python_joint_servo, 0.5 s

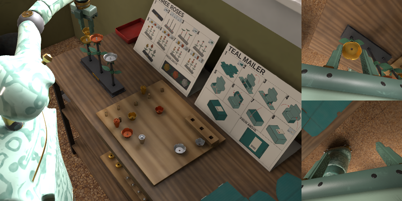R joints 95 57 -77 92 131 -124 77, 521 -355 226, 0 0 -100, 0 -100 0, 110. L joints 99 98 -88 53 125 -112 39, 246 780 196, 1 0 -100, 74 -68 0, 43. Torso joints 295. Base. Camera 312 -566 1127, 11 67 -73, 99 -17 -1
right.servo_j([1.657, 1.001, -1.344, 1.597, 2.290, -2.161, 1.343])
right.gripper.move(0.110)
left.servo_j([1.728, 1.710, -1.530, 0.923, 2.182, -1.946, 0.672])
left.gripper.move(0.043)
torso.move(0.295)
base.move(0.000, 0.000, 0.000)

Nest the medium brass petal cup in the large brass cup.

right.servo_j([1.666, 1.002, -1.356, 1.597, 2.291, -2.155, 1.339])
left.servo_j([1.818, 1.783, -1.640, 1.056, 2.168, -1.916, 0.710])
left.gripper.move(0.033)
